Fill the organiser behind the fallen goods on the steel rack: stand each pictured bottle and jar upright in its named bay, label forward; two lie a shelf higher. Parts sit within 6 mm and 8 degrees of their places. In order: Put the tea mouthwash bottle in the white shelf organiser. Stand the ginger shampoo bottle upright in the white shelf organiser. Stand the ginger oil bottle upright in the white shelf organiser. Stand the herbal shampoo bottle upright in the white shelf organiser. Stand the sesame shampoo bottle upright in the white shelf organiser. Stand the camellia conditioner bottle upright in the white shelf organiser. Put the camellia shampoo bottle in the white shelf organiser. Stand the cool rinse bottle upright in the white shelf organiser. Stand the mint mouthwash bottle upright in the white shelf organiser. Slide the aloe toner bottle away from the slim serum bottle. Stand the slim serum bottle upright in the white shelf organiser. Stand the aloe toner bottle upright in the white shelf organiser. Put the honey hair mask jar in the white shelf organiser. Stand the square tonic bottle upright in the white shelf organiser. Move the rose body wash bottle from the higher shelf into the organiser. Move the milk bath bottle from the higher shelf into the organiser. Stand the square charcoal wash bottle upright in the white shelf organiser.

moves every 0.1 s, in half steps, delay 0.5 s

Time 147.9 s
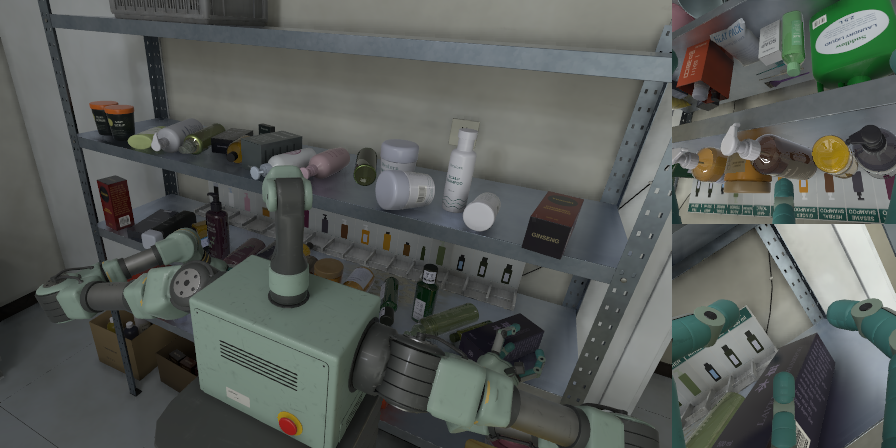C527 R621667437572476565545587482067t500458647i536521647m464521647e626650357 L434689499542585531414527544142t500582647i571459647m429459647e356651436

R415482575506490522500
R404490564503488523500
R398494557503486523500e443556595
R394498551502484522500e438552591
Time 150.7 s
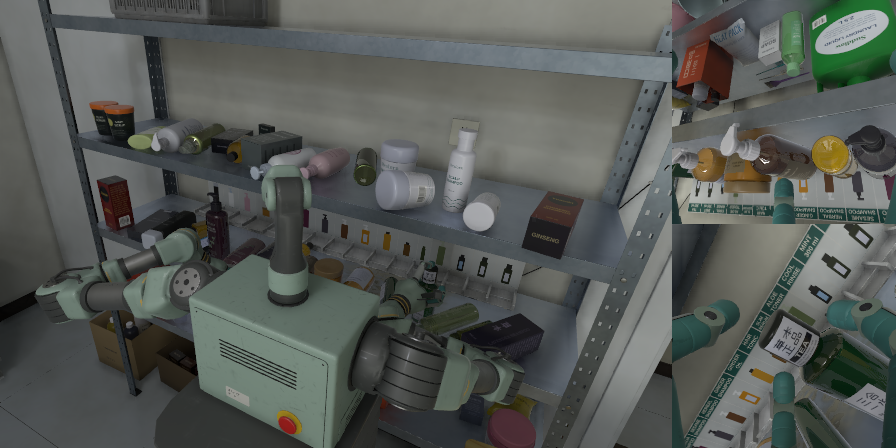C527 R575657485562497578505600499067t500458647i536521647m464521647e602674414 L433689500542585531414527544142t500582647i571459647m429459647e356651436

R508498506
R504496500502500501500
hold
hold
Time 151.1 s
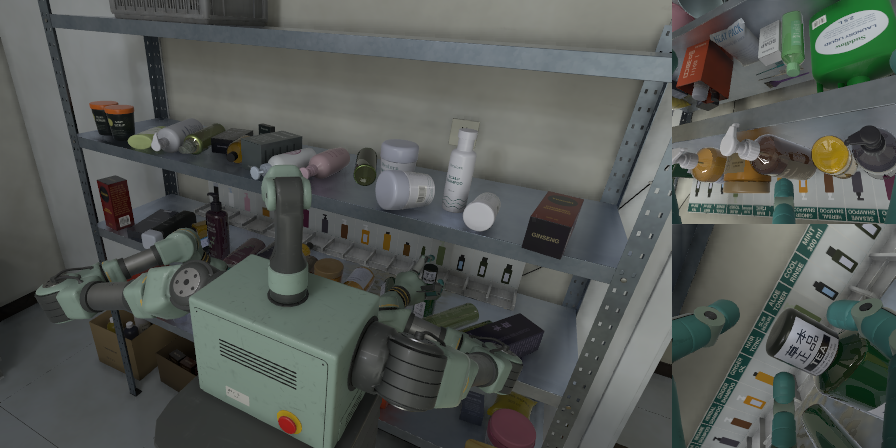C527 R576657494563500578501600500067t500458647i536521647m464521647e602670418 L433689500542585531414527544142t500582647i571459647m429459647e356651436

Rt500510500i491495500m508495500
Rt500513503i492495503m508495503
Rt500513503i492495503m508495503
Rt500515501i492495502m508495502
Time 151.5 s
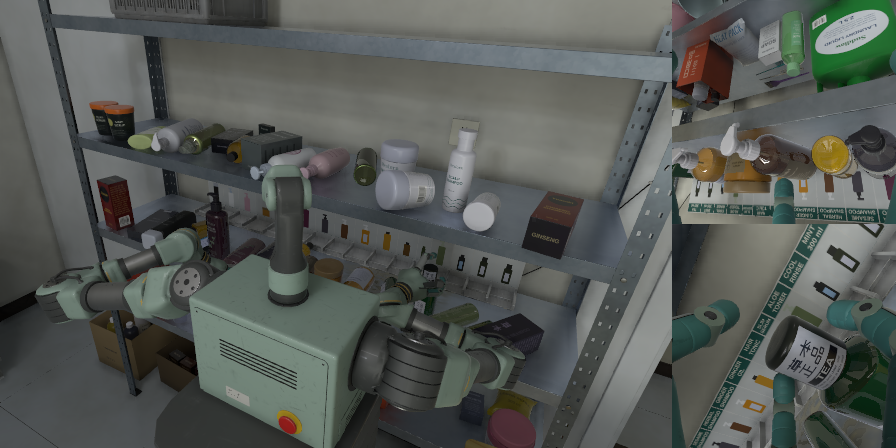C527 R578657495563500578500600500067t500458647i536521647m464521647e602668418 L434689500542585531414527544142t500582647i571459647m429459647e356651436

Rt500519497i489494500m511494500
Rt500515497i488493499m511495500
Ri487494498m512495500
Ri485494497m514495499
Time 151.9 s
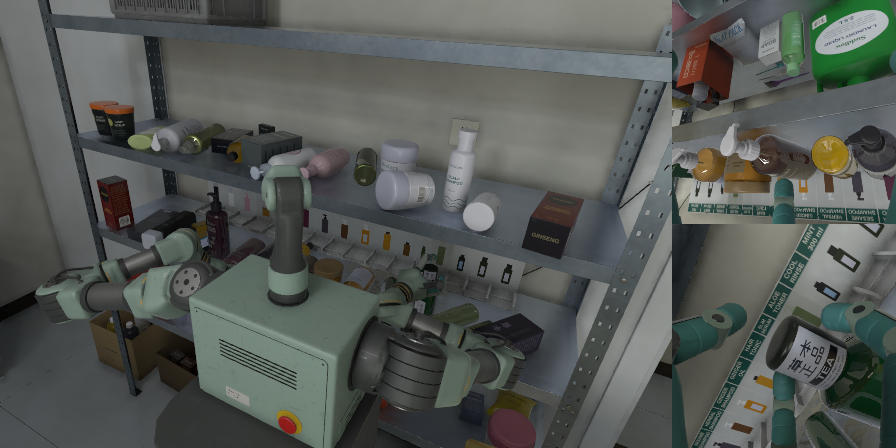C527 R578657495563500578500600500054t500465647i531518648m469518648e602669418 L433689500542585531414527544142t500582647i571459647m429459647e356651436

Rt500503500
Rt500505499m514495497
Rt500507498
Rt500507497
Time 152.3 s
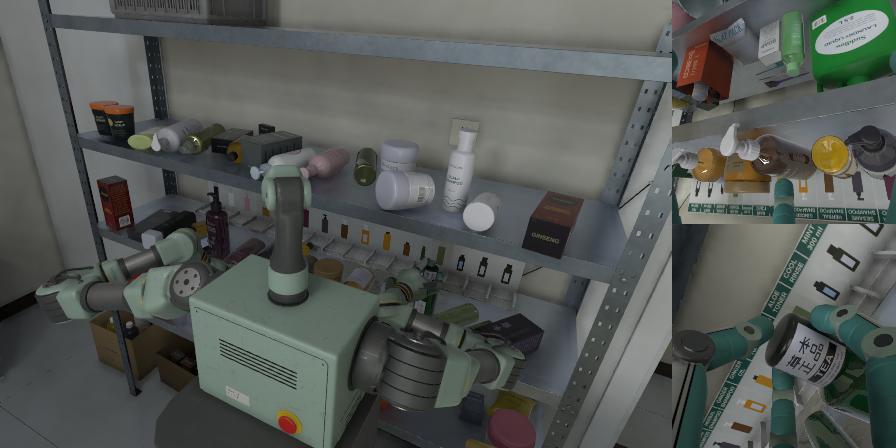C527 R578657495563500578500600500034t500486647i526514651m473515651e602669418 L433689500542585531414527544142t500582647i571459647m429459647e356651436

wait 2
R501494498t500500499
R501490498t500502497
R501484498t500504495e501490507
R500478496t500505494e501488509
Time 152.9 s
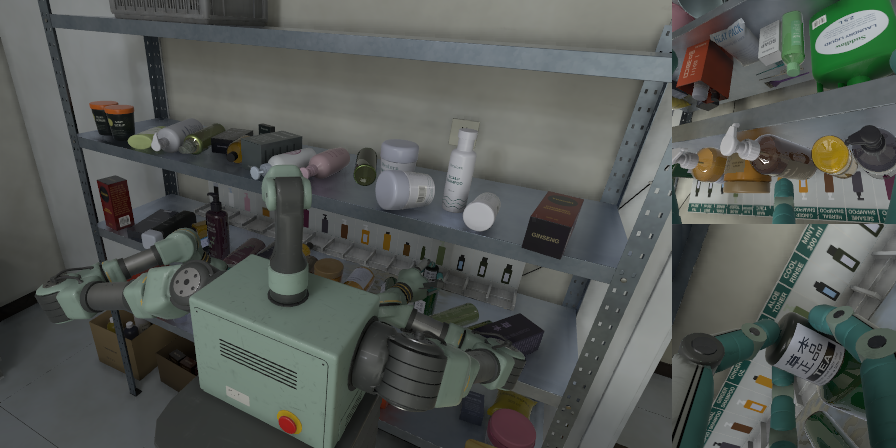C527 R578657495563500578500600500032t500488647i525514652m473515653e602669418 L433689500542585531414527544142t500582647i571459647m429459647e356651436

R500480496t500508494e501490507
R500484496t500509494e500494506
R502488496e500494504
Re501494503
R502494496
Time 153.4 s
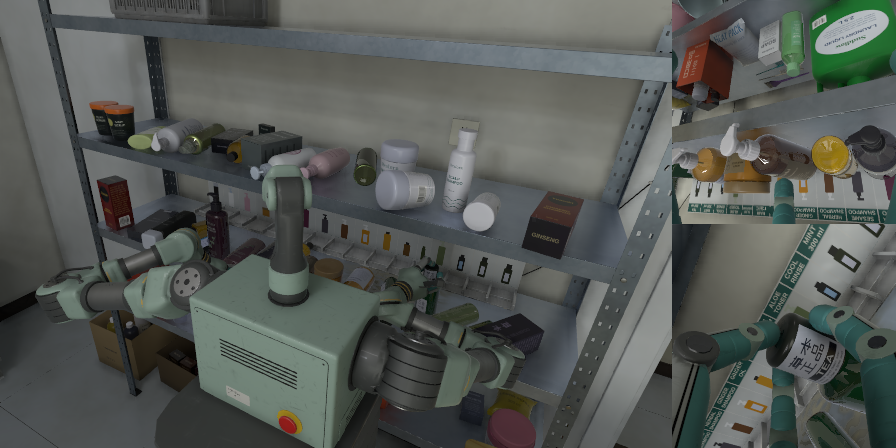C527 R578656495563500578500600500032t500488645i525514652m473515653e602668419 L434689500542585531414527544142t500582647i571459647m429459647e356651436

hold
hold
hold
R504494500500500500500
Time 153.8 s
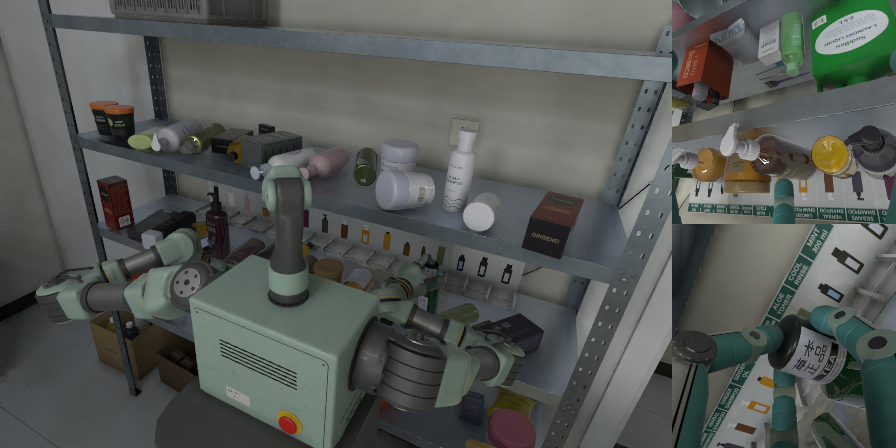C527 R577654495563500578500600500031t500491642i525515652m473516653e602667419 L433689500542585531414527544142t500582647i571459647m429459647e356651436

R511492505497500501500
R524488516496498505500
R535484525492496508500
R544482534489496511500
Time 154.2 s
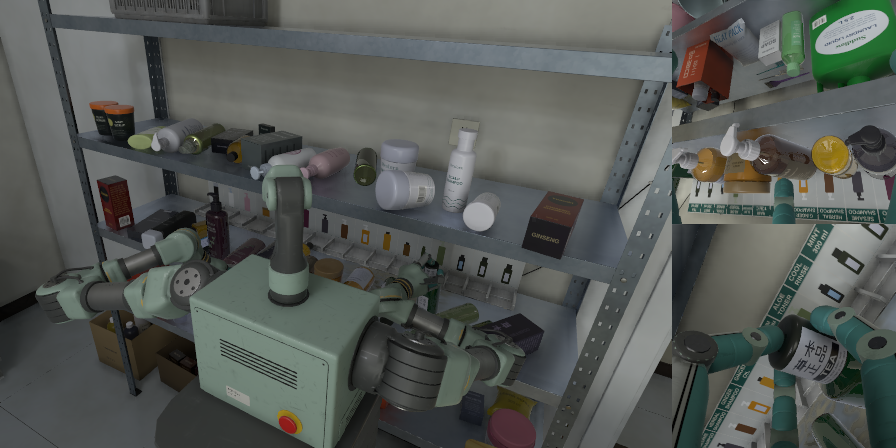C527 R578653495563500578500600500031t500491642i525515652m473516653e602667419 L434689500542585531414527544142t500582647i571459647m429459647e356651436

R550480536489496511500
R553478535492494510500
R553476533493494506500
R554474531e532436485
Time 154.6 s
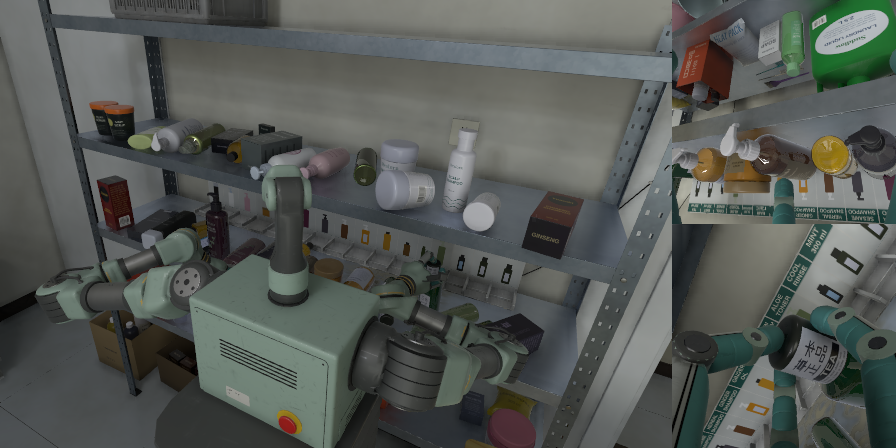C527 R581653498562504578497600497031t500491642i525515652m473517653e605663419 L433689500542585531414527544142t500582647i571459647m429459647e356651436

R553474529497496501500
R555476525499496502500
R549478523
R539484516500496500500
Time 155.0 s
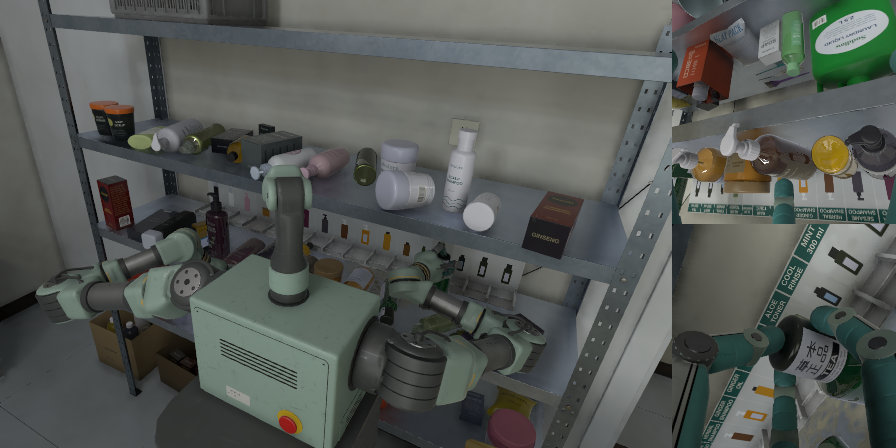C527 R589650505560512579492599491030t500492642i525515652m473517653e610655418 L434689500542585531414527544142t500582647i571459647m429459647e356651436

R525488508
R513492501
hold
hold
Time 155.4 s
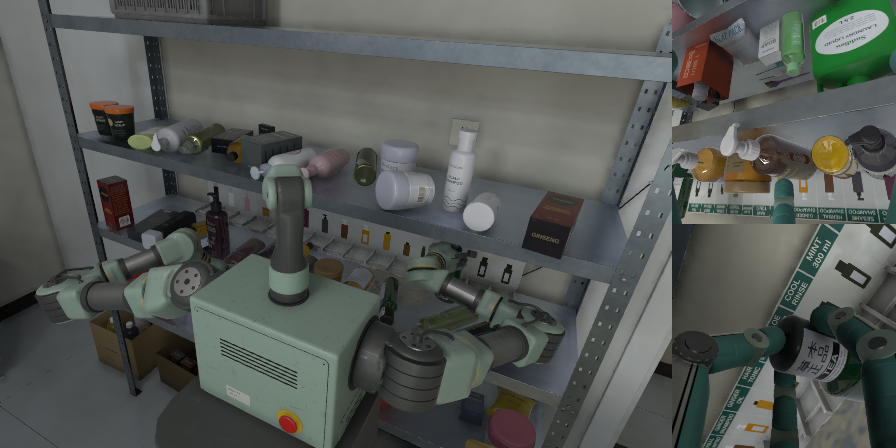C527 R599647511558514581491599489030t500492642i525515652m473517653e615645415 L434689500542585531414527544142t500582647i571459647m429459647e356651436

hold
hold
hold
R505500498499500502500
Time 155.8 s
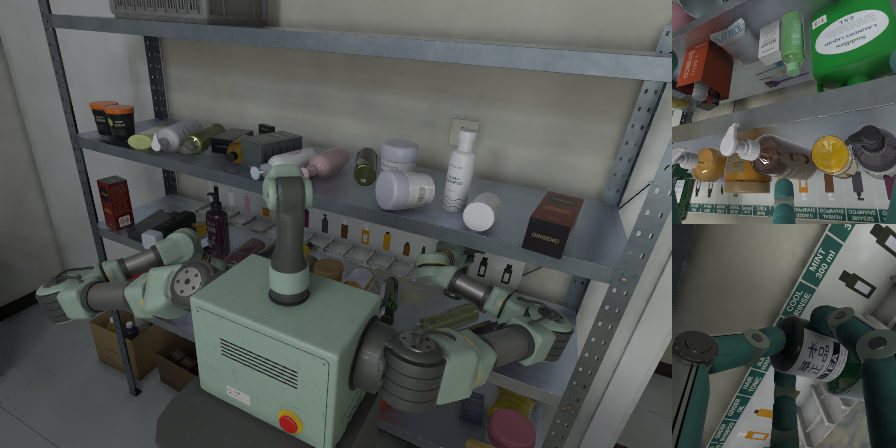C527 R603645513556514581491599489030t500493641i525515652m473517653e617641413 L434689500542585531414527544142t500582647i571459647m429459647e356651436

R513504501498500504500
R530510506496502505500
R545512512493500506500
R561510515493500506500
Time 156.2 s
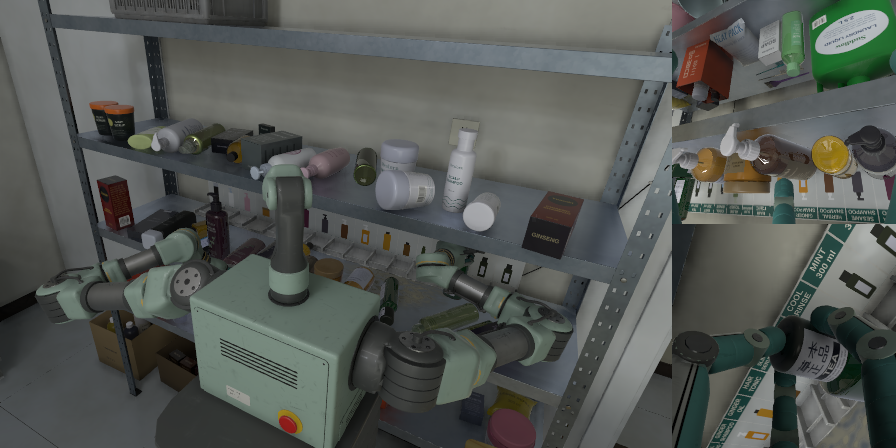C527 R603645513556514581491599489030t500493641i525515652m473517653e617641413 L434689500542585531414527544142t500582647i571459647m429459647e356651436

R570504514496498505500
R574494514
R574486514500496500500
R574482514501494498500
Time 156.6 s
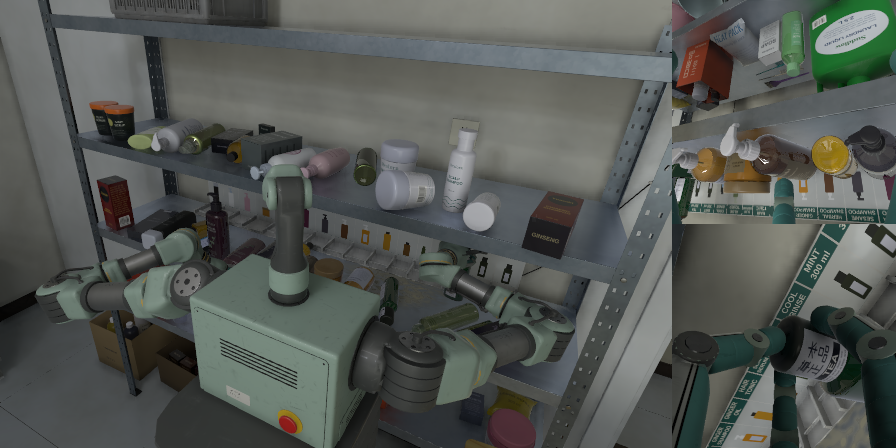C527 R606647514556517581489599487030t500493641i525516652m473517653e617641412 L433689500542585531414527544142t500582647i571459647m429459647e356651436

R574482514501492498500
R576486515503490499500
R576490515502490501500
R577496513502488501500
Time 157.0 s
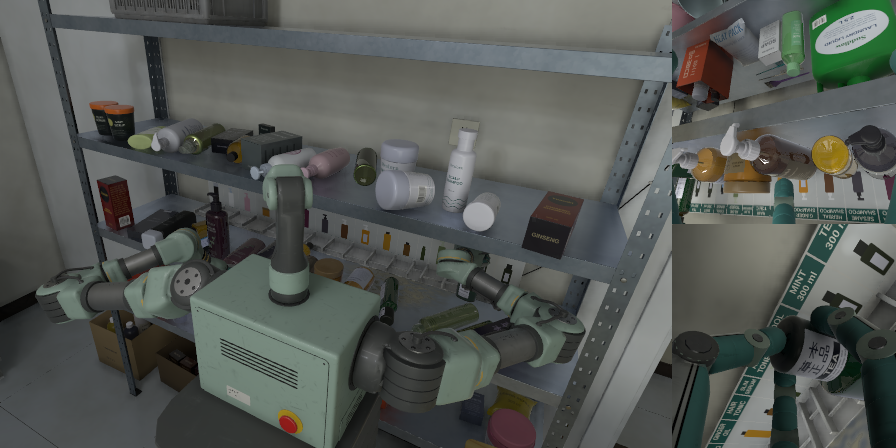C527 R618649517555521581487598484030t500493641i525515652m473517653e620638409 L434689500542585531414527544142t500582647i571459647m429459647e356651436

R574500514500488500500
R571506517500488500500
R566506523500490500500
R554506531500492500500
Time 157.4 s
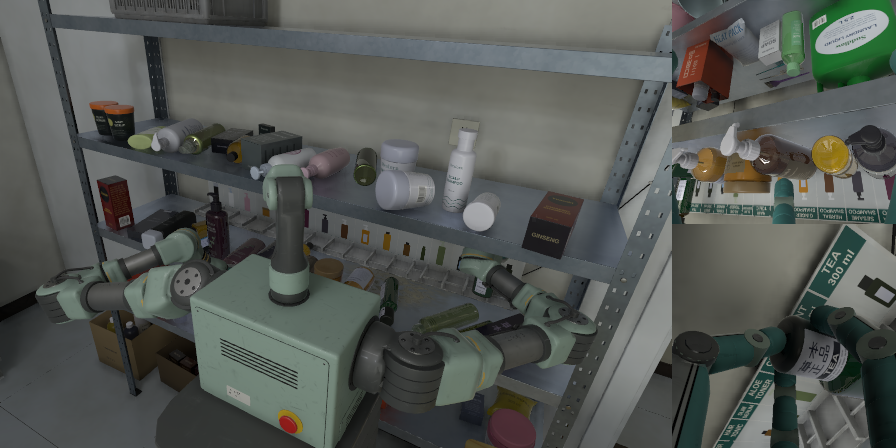C527 R632647521551520584488598484030t500493641i525515652m473517653e622635404 L434689500542585531414527544142t500582647i571459647m429459647e356651436

R541504537500494500500
R524502530
R514500519
hold
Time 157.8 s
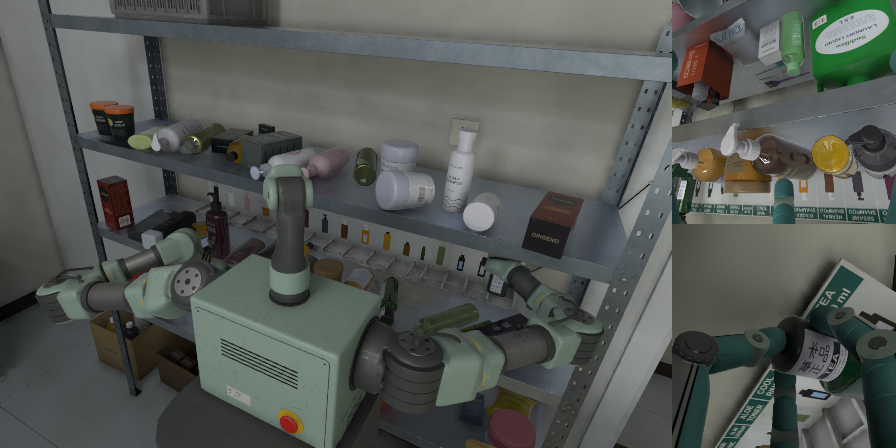C527 R645648524545520587489598483030t500493641i525515652m473517653e623633402 L434689500542585531414527544142t500582647i571459647m429459647e356651436

R500494500
hold
hold
hold
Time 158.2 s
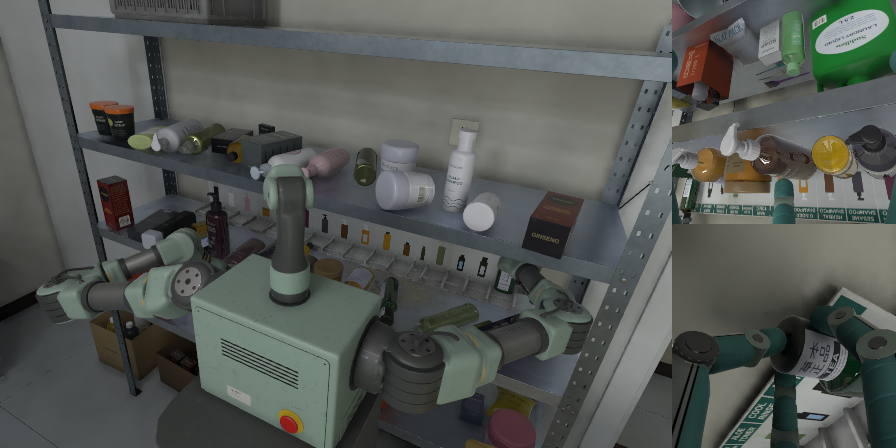C527 R653650531542521588490598482029t500493641i525515652m473517653e621632408 L434689500542585531414527544142t500582647i571459647m429459647e356651436

hold
hold
hold
R497494497
hold
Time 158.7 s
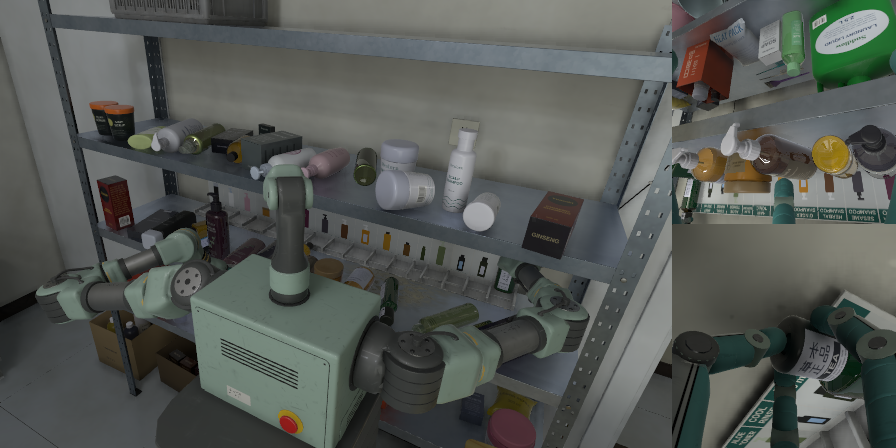C527 R653649532542521588489598482030t500493641i525515652m473517653e620631409 L434689500542585531414527544142t500582647i571459647m429459647e356651436

hold
R497496497499500502500
R499498497497500503500
R499500497494500504500
R500504496
R500506496
R500508496
R500508496500500500500
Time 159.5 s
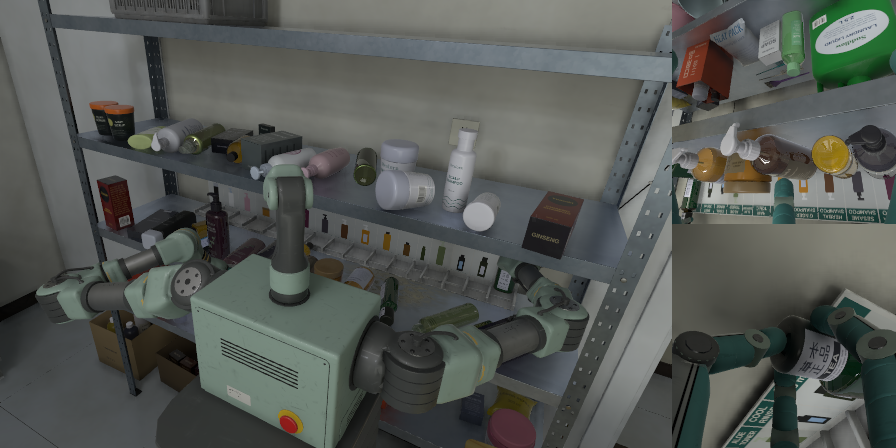C527 R653650532542522588489598481030t500493641i525515652m473517653e620631409 L434689500542585531414527544142t500582647i571459647m429459647e356651436

R500508496
R500508496
R498508495
R497508497
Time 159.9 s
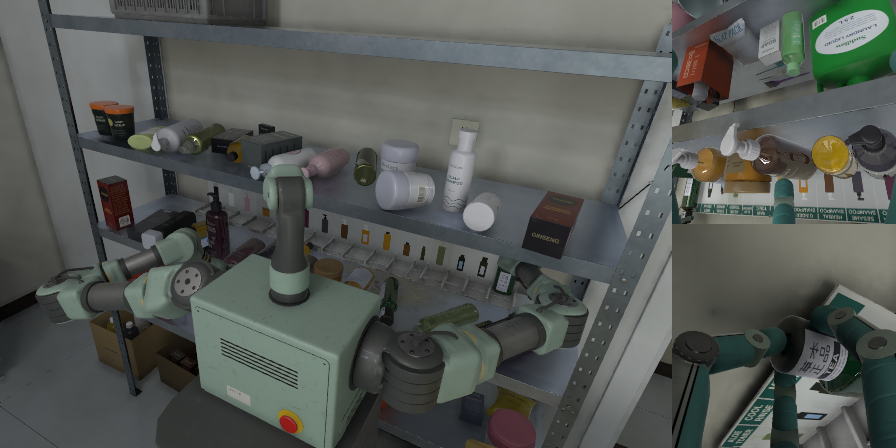C527 R653651532542524588487597479030t500493641i525515652m473517653e620630410 L434689500542585531414527544142t500582647i571459647m429459647e356651436

R497508497
R499504497
R500496496t500495507
Rt500498506
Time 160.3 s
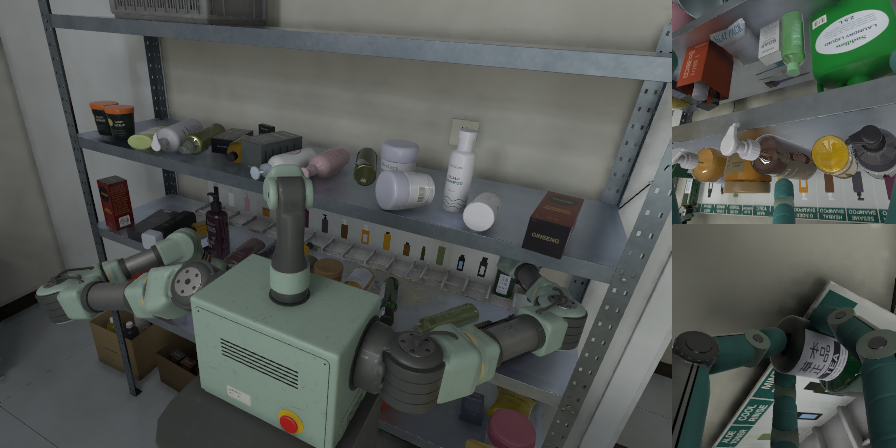C527 R653653532541525588487597479029t500493641i525515652m473517653e620631410 L434689500542585531414527544142t500582647i571459647m429459647e356651436

Rt500500505
Rt500497505i486495496
Rt500496503
Rt500495501
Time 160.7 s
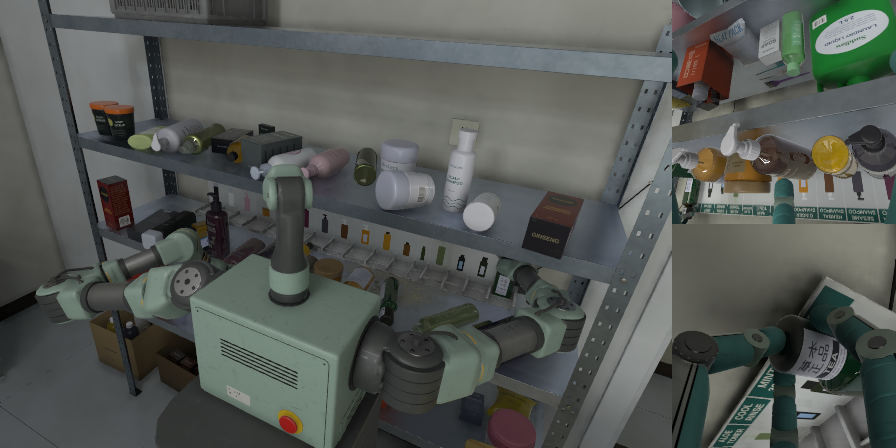C527 R653655532542524588488597479030t500492643i526514652m473516653e620633410 L434689499542585531414527544142t500582647i571459647m429459647e356651436

Rt500501496
Rt500487499i512507500m492505500
Rt500486499i511506499m489507499
Rt500486500i508505498m492504498
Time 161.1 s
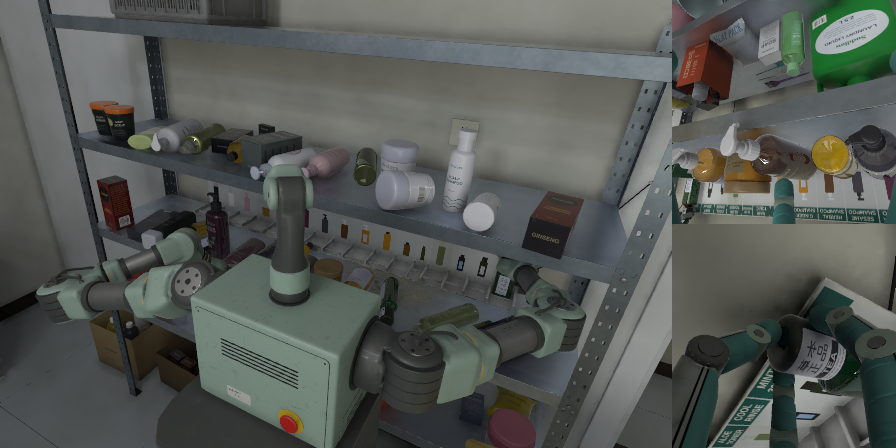C527 R653655532542525588487597479033t500487650i525514652m473515653e620632410 L434689500542585531414527544142t500582647i571459647m429459647e356651436

Rt500486498i508505497m492504497
Rt500487498i503502497m496502497
Rt500489499i501501497m498501497
Rm501500497
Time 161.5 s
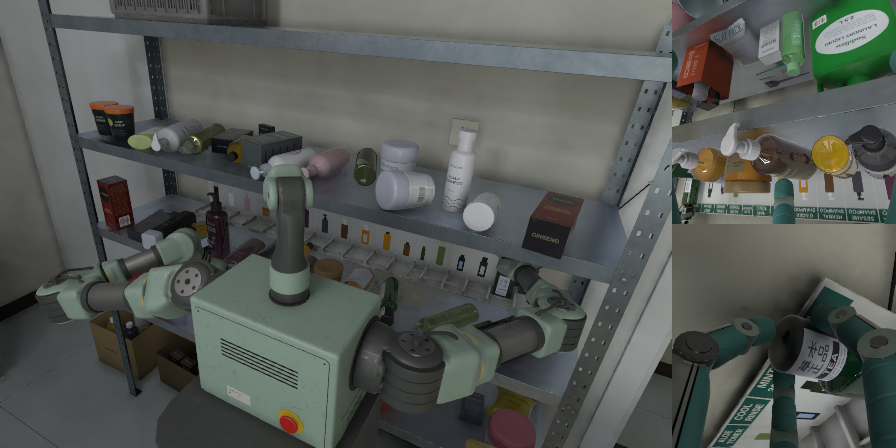C527 R653654532542524588488597479042t500480649i529516652m470517653e620632410 L434689500542585531414527544142t500582647i571459647m429459647e356651436

Ri499500498m502499497
Ri500500499m502499498
hold
hold
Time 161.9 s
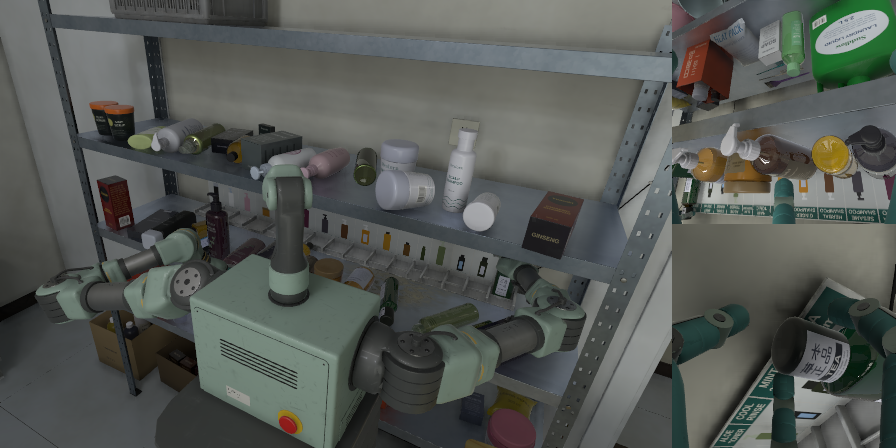C527 R653654532542524588488597479067t500461647i536521649m462522650e620632410 L434689500542585531414527544142t500582647i571459647m429459647e356651436

R498496490
R489494480499500502500
R470494468501502507500
R447496461502504516500
R420508469503510529500
R398520485502514542500
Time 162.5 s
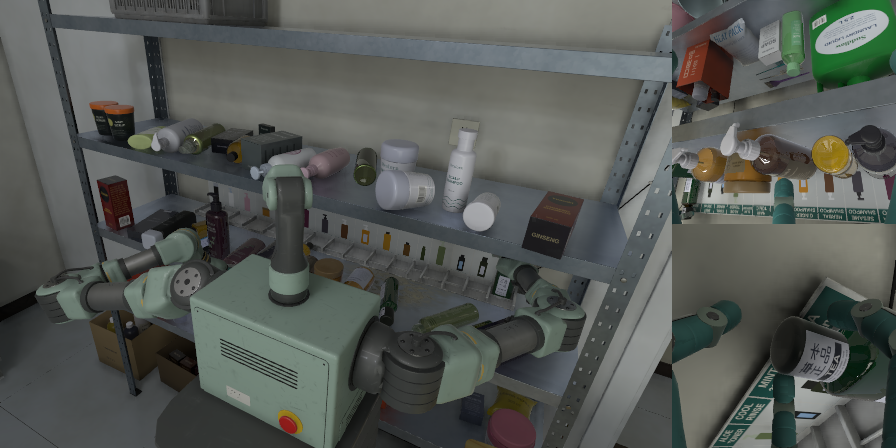C527 R653654532542525588487597479066t500459647i536521647m465520647e620632410 L434689500542585531414527544142t500582647i571459647m429459647e356651436

R386530504501516550500
R380536517500518556500
R377536520499518560500
R377536520498518562500
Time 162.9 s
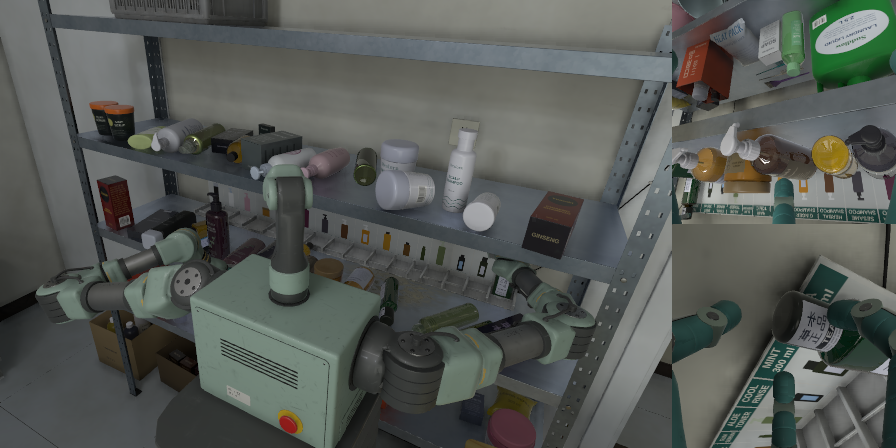C527 R646654527542527587481596480066t500459647i536521647m465520647e622633405 L434689500542585531414527544142t500582647i571459647m429459647e356651436

R377532514496518561500
R378530512496518561500
R378528507493518562500
R377526505491518563500
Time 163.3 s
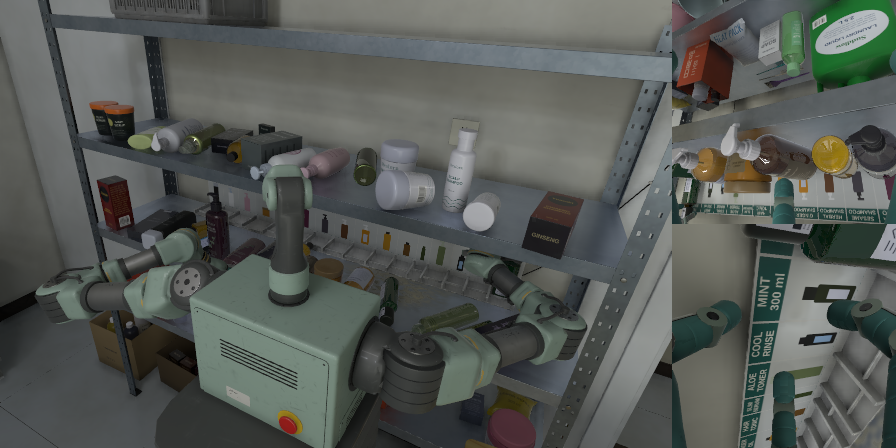C527 R626660528540539583450585484066t500459647i536521647m465520647e620636409 L434689500542585531414527544142t500582647i571459647m429459647e356651436

R374522500488516564500e460504548
R374520495486516566500e463502543
R376518490483516567500e468498536
R377516483481514566500e466506536
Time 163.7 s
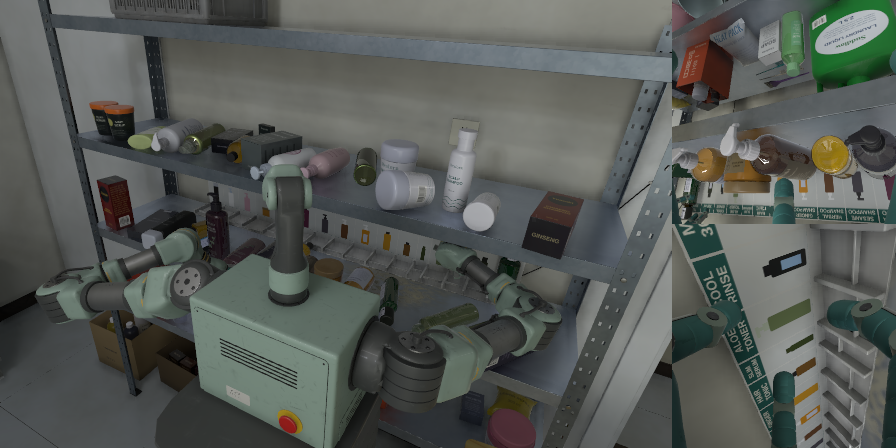C527 R604667531531554578420560490066t500459647i536521647m465520647e614640419 L433689500542585531414527544142t500582647i571459647m429459647e356651436

R379512478479514567500e471506527
R380510471476512568500e472510525
R382506466470510566500
R384504460467508564500
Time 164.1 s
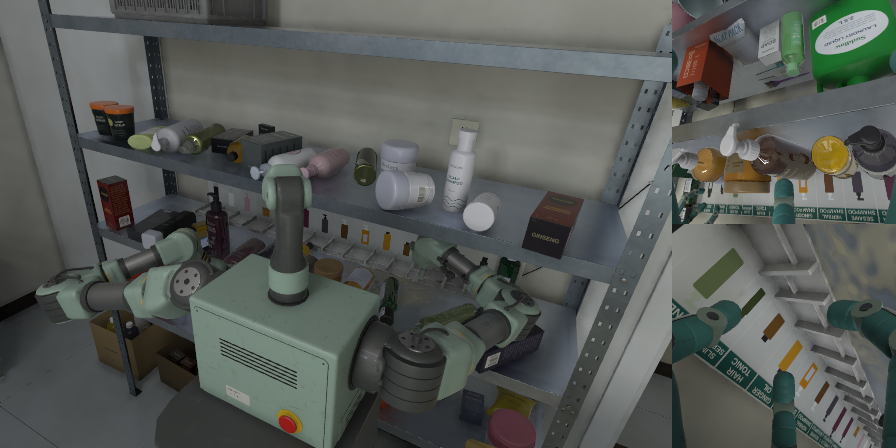C527 R580672531514569571403523497066t500459647i536521647m465520647e607641427 L433689500542585531414527544142t500582647i571459647m429459647e356651436

R390502456466508562500
R402502455466508555500
R427500463472506540500
R453498472480502526500
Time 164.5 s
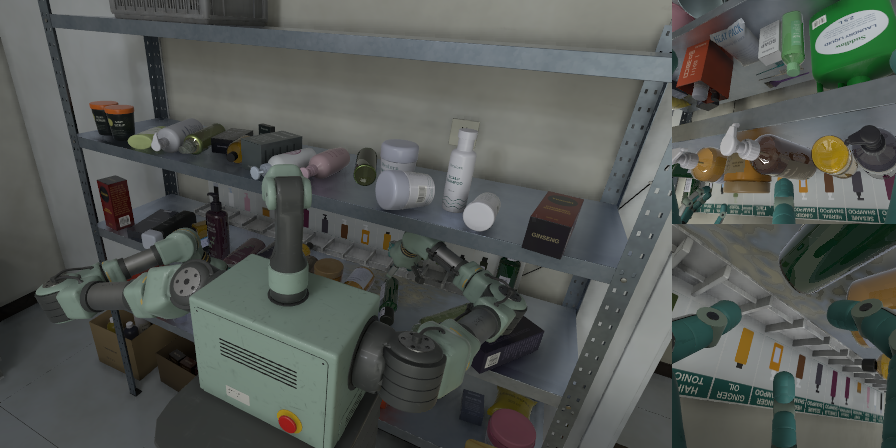C527 R557675527488579561402481505066t500459647i536521647m465520647e602642432 L433689500542585531414527544142t500582647i571459647m429459647e356651436

R478498484490500513500
hold
hold
hold
